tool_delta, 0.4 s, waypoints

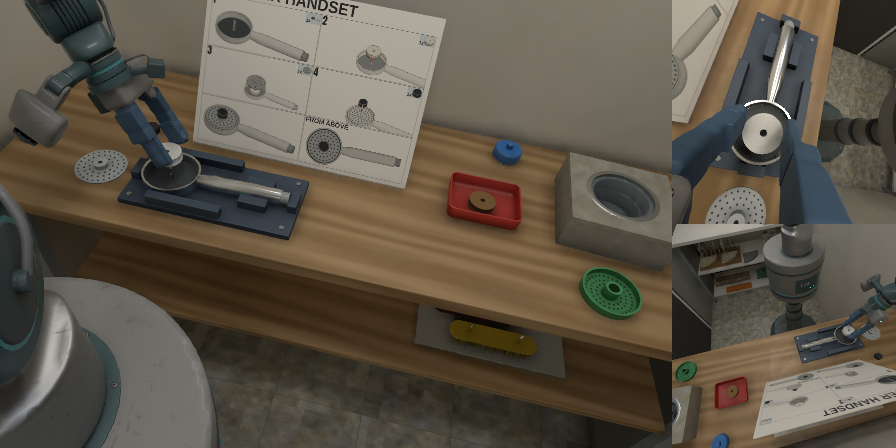R -234 558 628, 44 88 -19, -24 -8 -97, 46. Base. Camera 642, 7 74 67, 100 -9 0

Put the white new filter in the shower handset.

R502500501501500500492 B501499500
